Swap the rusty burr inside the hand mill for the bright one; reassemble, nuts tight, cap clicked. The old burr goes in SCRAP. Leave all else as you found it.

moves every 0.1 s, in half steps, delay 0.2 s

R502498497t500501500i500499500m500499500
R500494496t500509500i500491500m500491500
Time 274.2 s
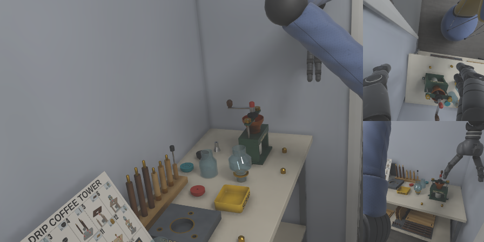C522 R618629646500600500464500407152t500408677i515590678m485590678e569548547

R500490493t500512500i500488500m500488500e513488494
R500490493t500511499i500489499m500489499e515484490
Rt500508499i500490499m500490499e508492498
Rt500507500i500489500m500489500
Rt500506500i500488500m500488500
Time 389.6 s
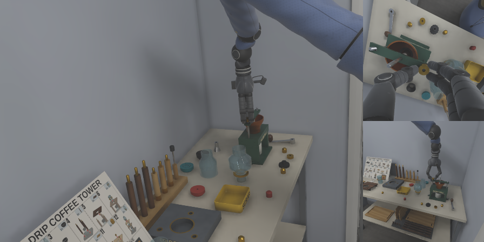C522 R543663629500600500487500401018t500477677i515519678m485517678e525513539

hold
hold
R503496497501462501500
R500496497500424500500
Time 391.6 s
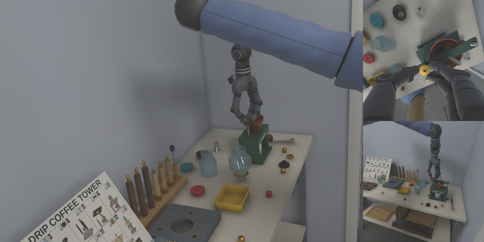C522 R543663628500600500586500551019t500478676i515521679m485520679e505540532

R501496499500600500500t500499500m500502499
R500496500501600499500e528466515
R503496500501600499500t500499500m500503500
R503496500503602500500t500499500
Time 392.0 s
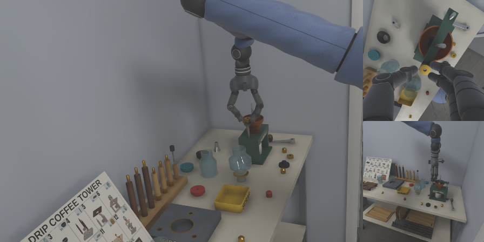C522 R542662629500600499599500485026t500475676i515525678m485523678e510532534

R504498499503604500500t500502500i500498500m500498500
R503498497501604499500t500503500i500496500m500496500e534466520
R503500497500604500500
R504498499501604499500t500503500i500496500m500496500
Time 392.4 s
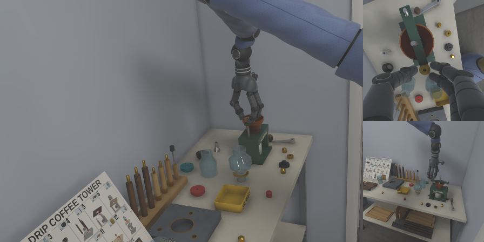C522 R543662629500600500561500421025t500476676i515524678m485524678e516523535

R504498496501600499500t500499500i500501500m500496500
R502496496501566499500m500496500
R503496497500520500500m500496500
R501496499500474500500m500496500
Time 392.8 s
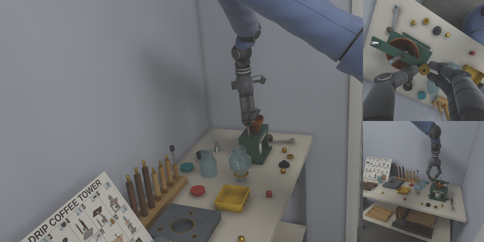C522 R543663629500600500493500400021t500476676i515521678m485519678e524514538

R501496499500438500500t500499500m500501500e479530503
R500496497500414500500t500503499i500498499m500499499
R500496497499402501500t500506498i500495498m500497498
R500496497499398501500t500509497i500493498m500493498e469548501
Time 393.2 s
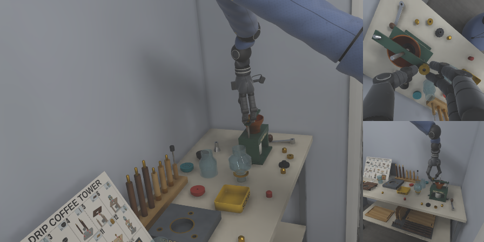C522 R543663629500600500518500402022t500475676i515523678m485517678e522516537

R503496497500398500500
R503496497500398500500i500493498
R503496497499398501500e477546505
R501496499499400501500
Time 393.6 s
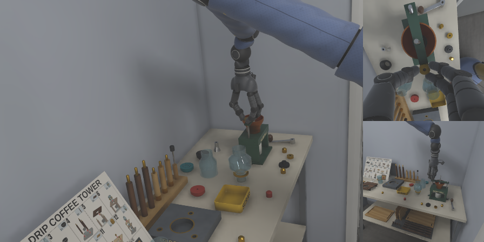C522 R542663629501600500581500441016t500479675i515521677m485515677e515524535

R503496500499400501500
R501496499499400501500e480548505
R500496500499400501500
R500494500500408503500e486538505
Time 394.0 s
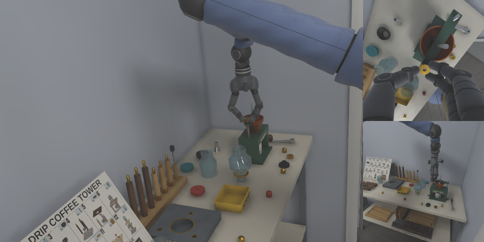C522 R543663628500600500599500511016t500479675i515521677m485515677e509533533

R500492500501444501500m500494498
R499490501501480501500
R499486501t500505499
R499484501
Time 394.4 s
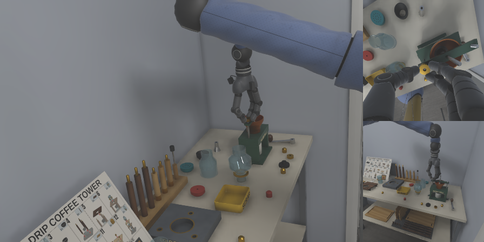C522 R543663628500600500580500559016t500479675i515521677m485515678e505540532

Ri500494499m500493497
R497490500i500496499
Rt500502500i500498501
Ri500500501m500497499
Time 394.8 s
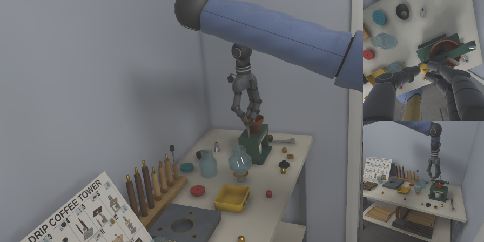C522 R543661628500600500580500560011t500482675i515517676m485515677e505540532

Ri500499500m500496499
Ri500501500m500497499
R499498499500502500500t500499500
R499500499500504500500t500497501i500502501m500501500
R499502499500514500500t500493501i500506501m500506500
R500504500501542501500t500492501i500508501m500510500
R500504500501570501500t500493501i500507501m500510501e520476516
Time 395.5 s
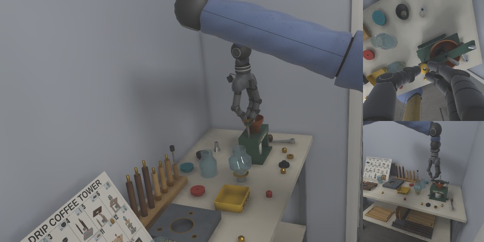C522 R543661628500600500581500559012t500482675i515517677m485515677e505540532

R501502499501590501500m500508502
R503498500501598501500m500503501
R503496500501600501500
R501496499500600500500m500499499e527466518
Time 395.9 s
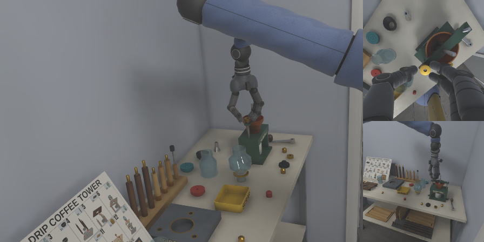C522 R542662628500600500598500518028t500474676i515525678m485525678e508534533

R501498499501602499500
R501498499501602499500t500501500i500499500m500499500e532464517
R503498497501604499500t500505500i500495500m500496500
R504498499501606499500
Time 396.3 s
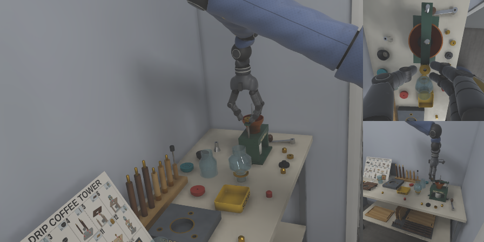C522 R542662629500600500584500446029t500473676i515525678m485525678e514526535

R504498499501604499500t500505500i500495500m500495500
R503498497503602500500t500502500i500499500m500495500e539468524
R503498497503578500500t500499500i500501500m500495500
Rt500499500m500495500
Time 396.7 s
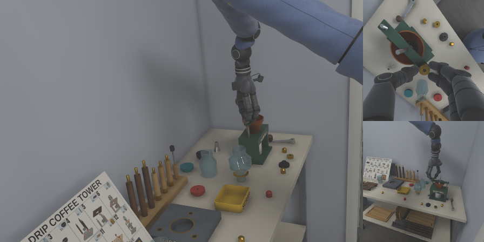C522 R543663629500600500523500403021t500478677i515521678m485521678e521518537

R502496496500486500500m500495500
R500496497500448500500t500501500i500499500m500499500
R501496499500420500500t500505498i500497499m500499499
R501496499500404500500t500508497i500494498m500497498
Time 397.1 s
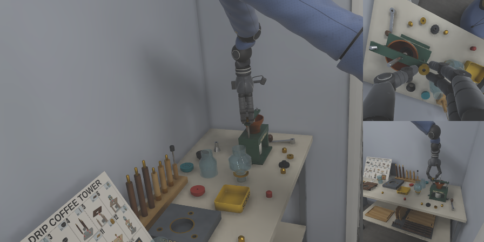C522 R543663629500600500494500400020t500476677i515522678m485517678e524514538

R501496499499398501500t500510496i500492497m500494497e472546502
R503496497497398500500m500493497
R503494497499398501500t500508498
R501494499500398500500i500492498e474546502
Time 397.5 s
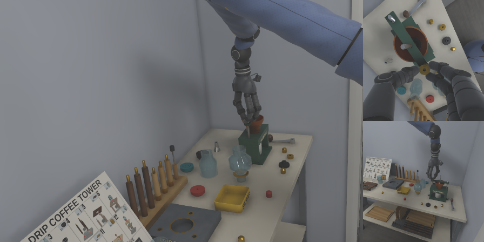C522 R542663629500600500556500417017t500479676i515521678m485516678e517522536

R501494499500398500500
R501496499499400501500
R501496499499400501500
R501496499499398501500e481544503
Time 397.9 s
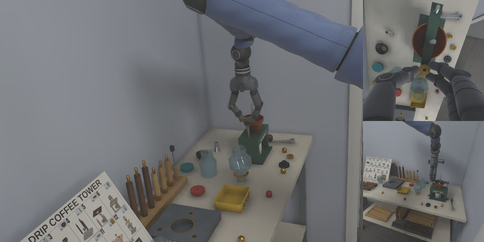C522 R543663628500600500597500478016t500480676i515521678m485516677e511530533

R501496499500400500500
R501494499501432501500
R500490500500472503500
R500488500
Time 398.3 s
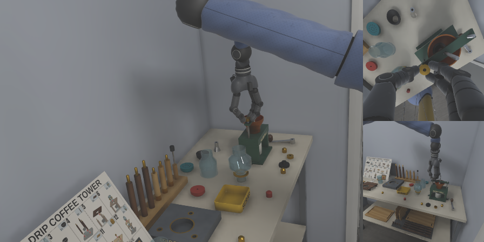C522 R543663628501600500587500549016t500480676i515520678m485516677e506539532

R500488500500500500500
R499488499
hold
hold
